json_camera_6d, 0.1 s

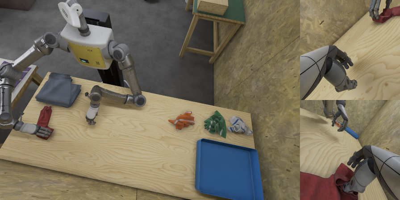R -783 238 1058, 27 48 83, 93 8 -35, 55, tips 12 14 134, 25 85 135, 6 85 135, -12 85 132. L -437 138 1092, -8 42 90, 37 -83 42, 43, tips 14 -21 134, 25 -80 135, 6 -81 135, -11 -81 131. Base. Camera 1150, 8 -42 -90
{"right": {"position": [-0.783, 0.238, 1.058], "rotation": [0.238, -0.873, 0.426, 0.932, 0.081, -0.354], "gripper": 0.055, "thumb": [0.012, 0.014, 0.134], "index": [0.025, 0.085, 0.135], "middle": [0.006, 0.085, 0.135], "ring": [-0.012, 0.085, 0.132]}, "left": {"position": [-0.437, 0.138, 1.092], "rotation": [-0.925, -0.369, 0.092, 0.373, -0.829, 0.417], "gripper": 0.043, "thumb": [0.014, -0.021, 0.134], "index": [0.025, -0.080, 0.135], "middle": [0.006, -0.081, 0.135], "ring": [-0.011, -0.081, 0.131]}, "base": [0.000, 0.000, 0.000]}

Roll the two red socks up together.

{"right": {"position": [-0.786, 0.235, 1.053], "rotation": [0.238, -0.873, 0.426, 0.958, 0.140, -0.248], "gripper": 0.063, "thumb": [0.011, 0.005, 0.134], "index": [0.025, 0.085, 0.135], "middle": [0.006, 0.085, 0.135], "ring": [-0.012, 0.085, 0.132]}, "left": {"position": [-0.437, 0.138, 1.092], "rotation": [-0.925, -0.370, 0.091, 0.373, -0.829, 0.417], "gripper": 0.043, "thumb": [0.014, -0.021, 0.134], "index": [0.025, -0.080, 0.135], "middle": [0.006, -0.080, 0.135], "ring": [-0.011, -0.081, 0.131]}, "base": [0.000, 0.000, 0.000]}
